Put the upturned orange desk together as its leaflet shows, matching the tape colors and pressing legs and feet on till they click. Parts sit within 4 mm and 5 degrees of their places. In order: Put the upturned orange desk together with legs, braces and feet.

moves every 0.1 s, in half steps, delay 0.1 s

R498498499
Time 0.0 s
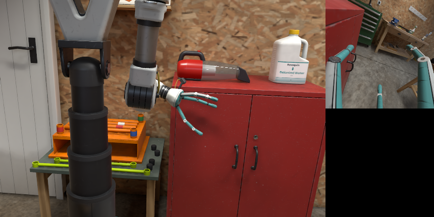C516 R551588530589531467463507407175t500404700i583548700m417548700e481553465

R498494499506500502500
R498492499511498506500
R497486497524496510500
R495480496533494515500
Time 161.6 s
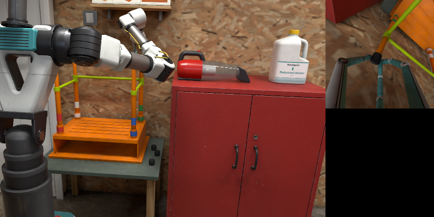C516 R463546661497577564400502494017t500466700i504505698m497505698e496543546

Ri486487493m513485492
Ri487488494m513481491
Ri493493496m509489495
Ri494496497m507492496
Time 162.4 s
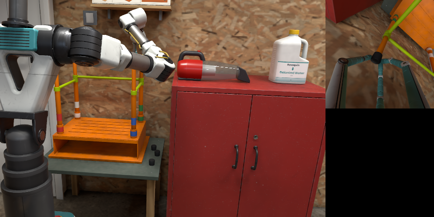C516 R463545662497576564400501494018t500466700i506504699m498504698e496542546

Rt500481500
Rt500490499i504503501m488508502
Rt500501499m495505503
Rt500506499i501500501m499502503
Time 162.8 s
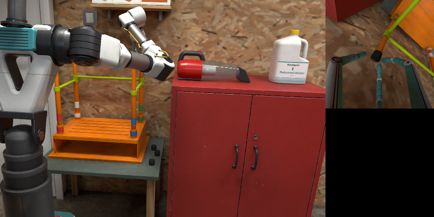C516 R463544661497576565400502494042t500445700i512508698m488506696e496542547

Rt500507500
Rt500504500i500499501
hold
Rt500501500m500500501
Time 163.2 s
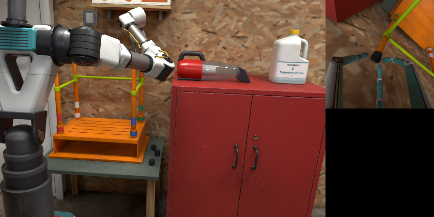C516 R463544661497576565400502494040t500452699i513508699m487508699e496542546

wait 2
R498486493
R498474487
R501462477
R504462468502500501500
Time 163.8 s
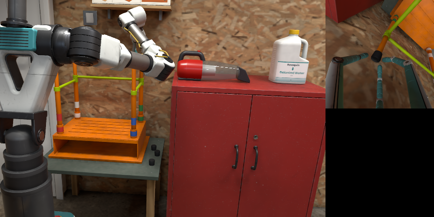C516 R463543660497576565400502494039t500453699i513508700m486508700e496542547

R515486454501500503500
R525516441503500505500
R538556428504498508500
R547584418508498509500
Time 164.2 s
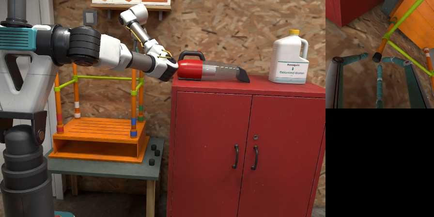C516 R465541654496576565400501494039t500453699i513508700m486508700e500542543

R551600413508498509500
R549608411507498511500
R545610411506498508500
R538614413504498508500
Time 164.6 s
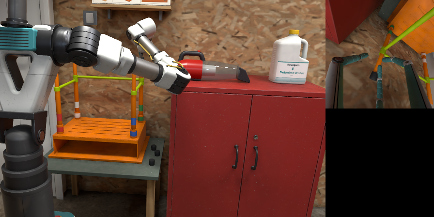C516 R473557641492572568400496493039t500453699i513508700m487508700e511551523

R531616415503500505500
R527618416503500505500
R522620419
R515622419
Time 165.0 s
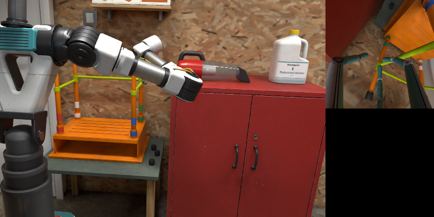C516 R479576628490571570401493493039t500453699i513508700m487508700e520553500

R510624421500502500500e520480399
R506626422e510492411
R504628422499504497500e502502421
R502628421e497510425
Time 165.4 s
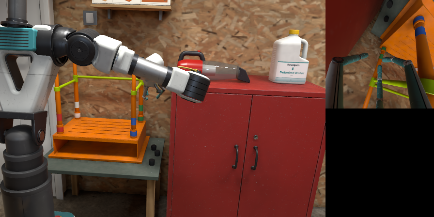C516 R481595616490571570401492494039t500453699i513508700m487508700e525550483

R501628418497504497500e490524427
R501626416
R501626416497504495500
R502624415
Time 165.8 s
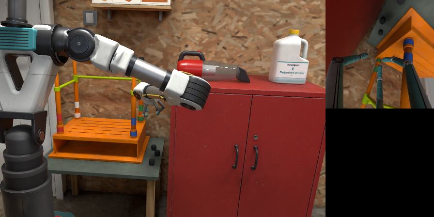C516 R482616604492572569400493495039t500453699i513508700m487508700e523553471

R500624414498504493500
R499622411
R499622410498504493500
R497618411498502493500
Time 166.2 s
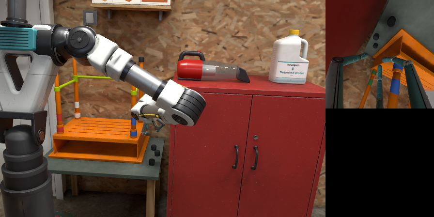C516 R483633592495572569400496497039t500453699i513508700m487508700e518562459

R498610422498502493500
R497598438500502494500e440558443
R497582463499502496500e450552465
R497564484e461544485
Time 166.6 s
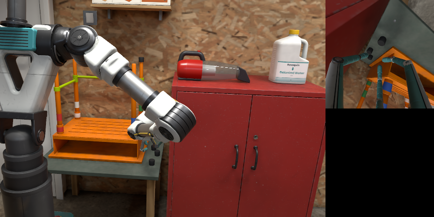C516 R483653579499573568400500498039t500453699i513508700m487508700e509571447

R499540497
hold
hold
hold
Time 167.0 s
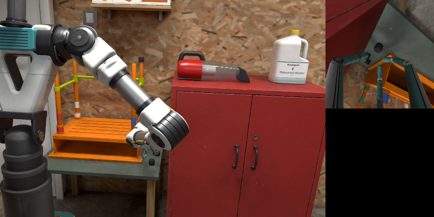C516 R483660578499573568400500499039t500453699i513508700m487508700e504576445

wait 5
R500496500
hold
hold
R503510505
R504526508
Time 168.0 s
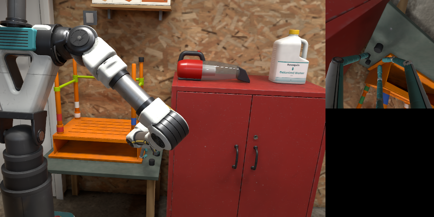C516 R483660578499573568400500499039t500453699i513508700m487508700e504577445

R506546513
R506558513
R504556514
R503546511
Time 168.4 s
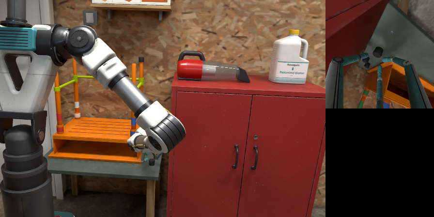C516 R484667580499573568400500499039t500453699i513508700m487508700e502580447

R499534508
R499524504
hold
hold
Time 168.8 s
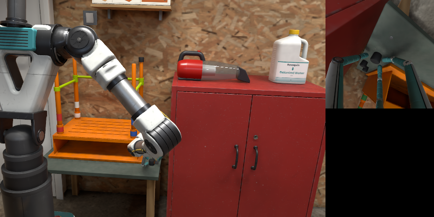C516 R484673582499573568400500499039t500453699i513508700m487508700e499584449

hold
hold
R500498500t500514500i487492496m511494498
Rt500511502m513492496
Rt500517499i490494497
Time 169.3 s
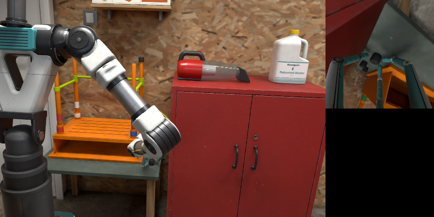C516 R484673582499573568400500499033t500456700i510506699m489507699e498585450

Rt500519497i493496498
Rt500521496i492496498m506497498
Ri488491495m510492495
Ri487485493m514485492
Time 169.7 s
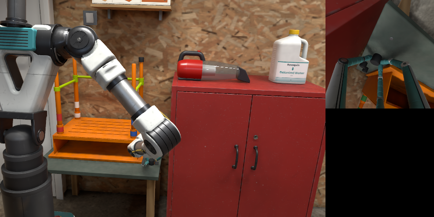C516 R485674582499573568400500499019t500468700i503506698m495507698e498584450

Ri488481491m514481491
Ri489477490m512479491
hold
hold
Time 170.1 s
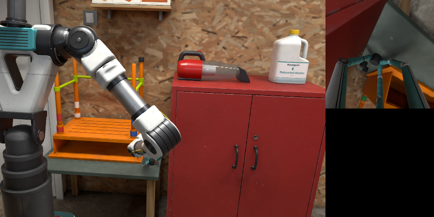C516 R485673582499573568400500499016t500464701i502502697m496502697e498584450

R499486497
R498472499
R499450504
R497430510499498502500
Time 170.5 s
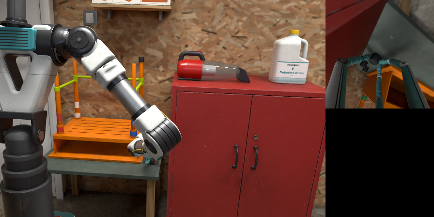C516 R485672582499573568400500499017t500462701i503500697m496500697e499584450

R497408524
R496390539499498504500
R494378553499496504500e568434551
R493370561498496506500
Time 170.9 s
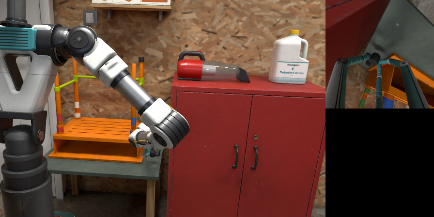C516 R484660585498573568400499498017t500462701i503500697m496500697e506577452

R492366565498496506500
R491364567498496506500
R491364567496494505500
R492364565496494507500
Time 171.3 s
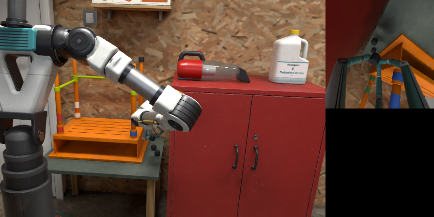C516 R483640595495574567400496496017t500462701i503500697m496500697e516566462

R491362567
R492364565498496506500e529436566
R492364565498496506500e520450563
R494364565498494508500e512464562
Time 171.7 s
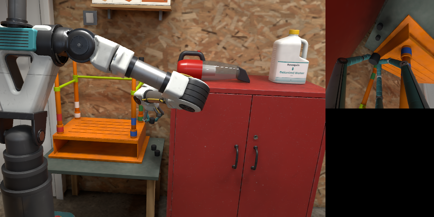C516 R482620605491575566400493494016t500462701i503500697m496500697e523553474

R493362567
R491362567498494506500
R489362566498494506500
R488364565498494506500
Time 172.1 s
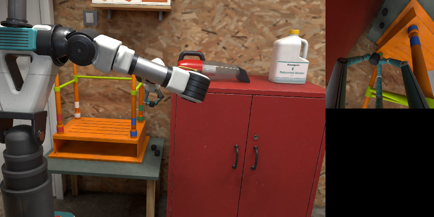C516 R481599616487575565401490492016t500462701i503500697m496500697e524549484

R484366564498496506500
R476372562
R461380557499498504500
R447388554499498502500
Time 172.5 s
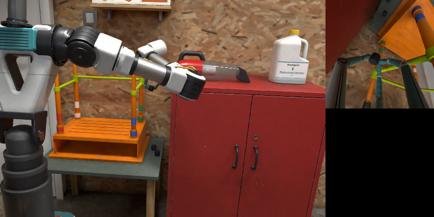C516 R479581625483575564401487490016t500462701i503500697m496500697e522550498

R430398549
R415406544500498500500
R397416539503498499500
R384424534503500497500
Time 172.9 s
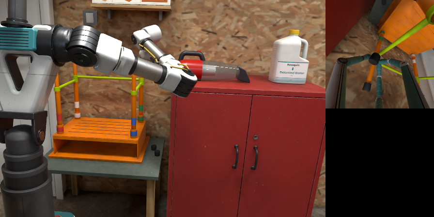C516 R470563634481576563402485489016t500462701i503500697m496500697e516551515

R375430531
R366434531503500497500
R365436528503500497500
R363436528503500497500
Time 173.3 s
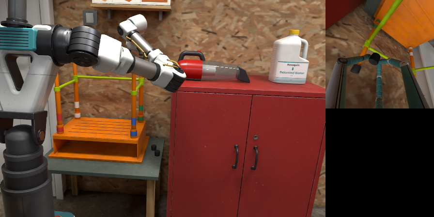C516 R451552640482575564402487488016t500462701i503500697m496500697e506550532

R365436528503502497500
R362438530503502497500
R362442530503500497500
R362448531504500495500
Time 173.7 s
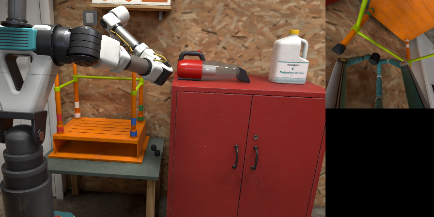C516 R433543644484575565401488489016t500462701i503500697m496500697e492546548

R363456536
R360464537502502494500
R361472542502502494500
R358480545502502492500
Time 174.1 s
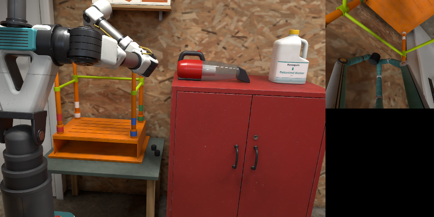C516 R410535651486574565401491489016t500462701i503500697m496500697e475540561

R359488547501504492500
R358494549501504492500
R358498551501504492500
R360500552
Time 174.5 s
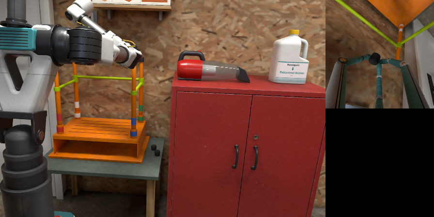C516 R388533658490575565401495491016t500462701i503500697m496500697e456533569

R372502547500502494500
R389504540502502494500
R423514526
R453524515
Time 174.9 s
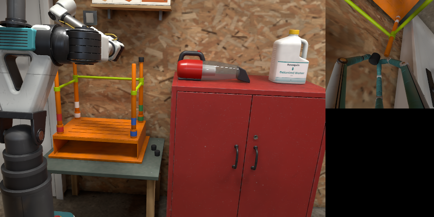C516 R368534666494576565400499492016t500462701i503500696m496500697e436526573

R479522506
R493512502500500500500
hold
hold
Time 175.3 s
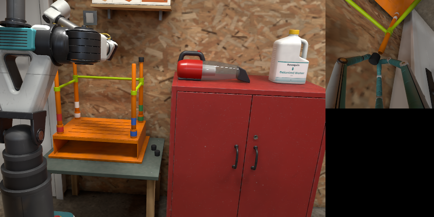C516 R362537668495575565400500493016t500462701i503500696m496500697e431526573

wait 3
R497498497
hold
R496500494
hold
hold
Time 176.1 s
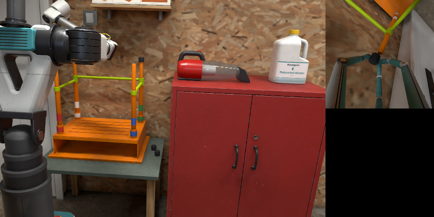C516 R362538668495576565400500493016t500462701i503500696m496500697e431526573

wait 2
R496498499498500499500
R492500498496500499500
R489502496492500499500
R485504495490500499500
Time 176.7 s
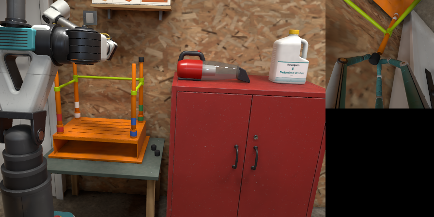C516 R362538668495576565400500493016t500462701i503500696m496500697e430526573

R487506496
R492510498
R497512497
R499514497
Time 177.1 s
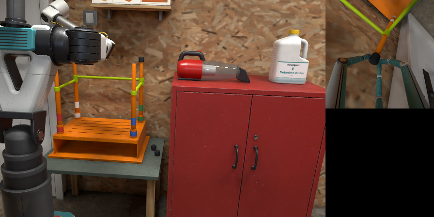C516 R360539668495579561400500493016t500462701i503500696m496500697e427524573

R499514497
R497514497
R499514497
R499514497
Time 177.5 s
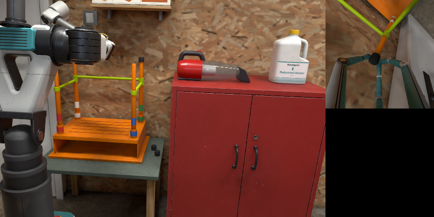C516 R360542668495579561400500493016t500462701i503500696m496500697e428526573

R499514497
R496514499
R496514499
R497514497
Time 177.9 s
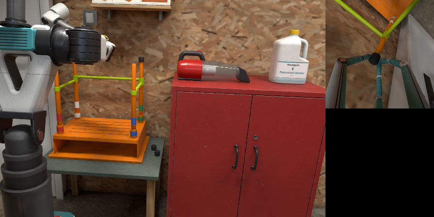C516 R360544668495579561400500493016t500462701i503500696m497500697e428528573

R499514497
R499514497
R499516497
R498520499
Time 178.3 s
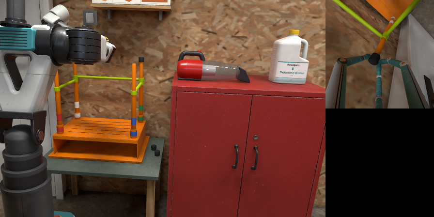C516 R360546668495579561400500493016t500461701i502499696m496499697e428529572

R498522499i498502501m507503499
R498526499m511504498
R498498499500500500500i499502502m514504497
R492492499499500502500i498497499m508497497
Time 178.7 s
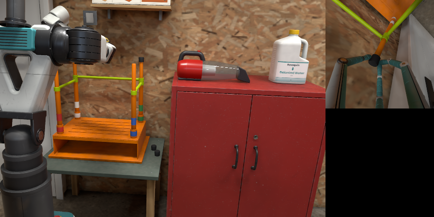C516 R361548668496579562400501493017t500466700i502504697m496504698e429530572

Rm504494497
Ri495494497
Rm503494498
R489494496500498500500
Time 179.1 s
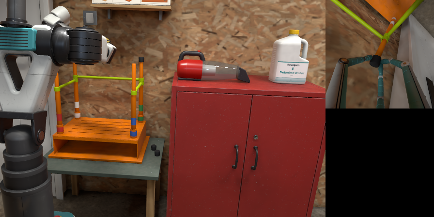C516 R361548668496579561400500494019t500468700i505505699m496506698e429530572

hold
R489492496499498502500i491491495
R489490496499498502500i487487492
Ri485484491
R490488497i486483491m505492497
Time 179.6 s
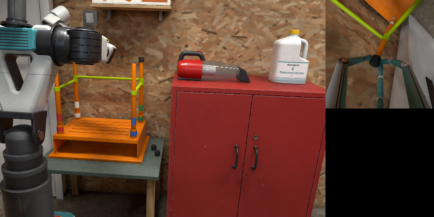C516 R361548668496579561400500494018t500467700i505505698m496505698e428530572

Ri486482491m508488494
Rm507490495
hold
Ri493497497m505496497
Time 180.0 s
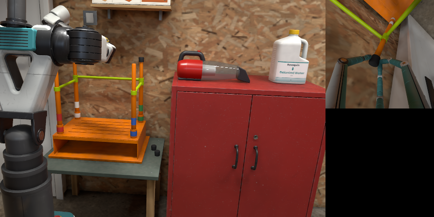C516 R361547668496580560400500493017t500464701i504502698m497503698e428529572

Ri490495495m508494495
Ri487493493m510491493
Ri483490491m512487492
Ri489493495m514484491
Rt500491500i506503501m497497499
Rt500482500i508504502m493502502
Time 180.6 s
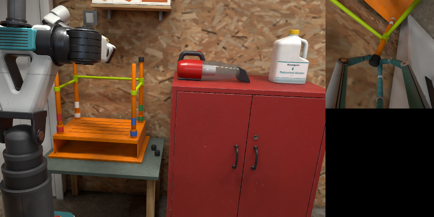C516 R361547668496580560400499494017t500465701i505503698m497503697e428529572

Rt500481500i507505502m484506503
R499496497t500483499m483509504
Rt500499499m494504501
Rt500507499i501501500m503500500
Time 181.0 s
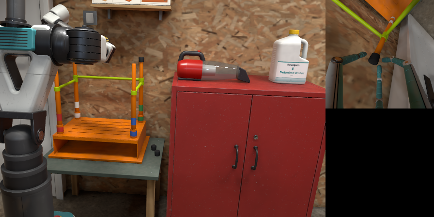C516 R360546668495579561400499493046t500444700i512507700m483508700e428529572

Rt500509500m506498499
Rt500505500
Rt500502500
Rt500501500m501500500
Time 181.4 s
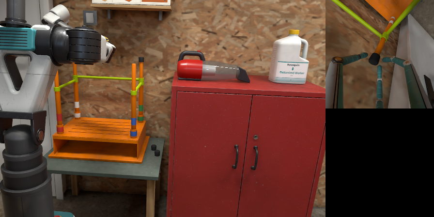C516 R360546668495579561400499493040t500452700i513508700m486508700e428529572

Rt500501500
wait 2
R498486493
R500474487
R504458480
R515450473
R541452469503498499500
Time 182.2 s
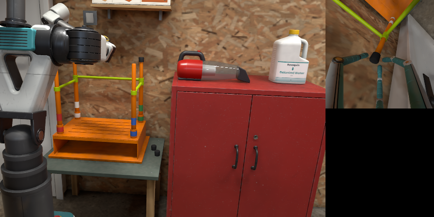C516 R360544666495579561400499493039t500453700i513508700m486508700e429528573

R570462464504496499500
R603478459504494499500
R625490458506492500500
R638496456506492500500
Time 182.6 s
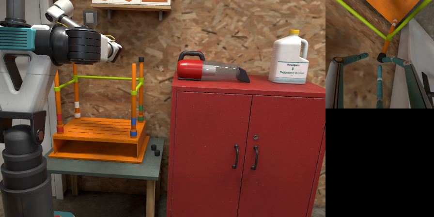C516 R369537662494578562400500491039t500453700i513508700m486508700e438529572

R642502455506492500500
R644506456504492499500
R642510457504494499500
R642516457503494499500
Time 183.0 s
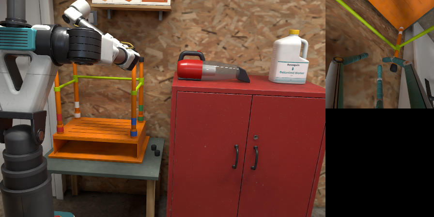C516 R391537655491575565401500487039t500453700i513508700m486508700e459537568

R639524458503494499500
R639530458500494500500
R637536458
R637542460497496501500
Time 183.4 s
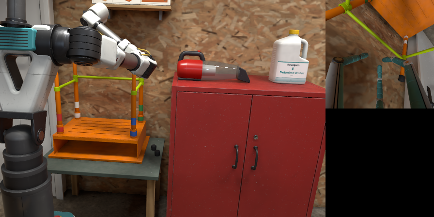C516 R414541649489574566401500483039t500453700i513508700m486508700e479543558

R635546459497496501500
R634550461497496503500
R634550461497496503500
R634552461497496501500
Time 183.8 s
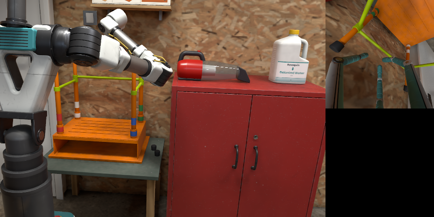C516 R435548643486575565402499481039t500453700i513508700m486508700e496549544

R634552461497496501500
R626558460
R618564460497500501500
R605574460
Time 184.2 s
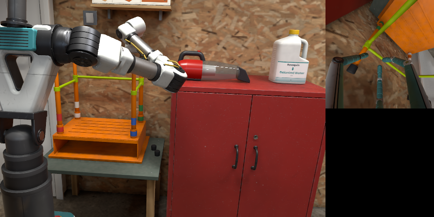C516 R454556638484575564402497479039t500453700i513508700m486508700e510551526

R591584460498504499500
R574598459500506500500
R560608456501510498500
R546620456501512498500
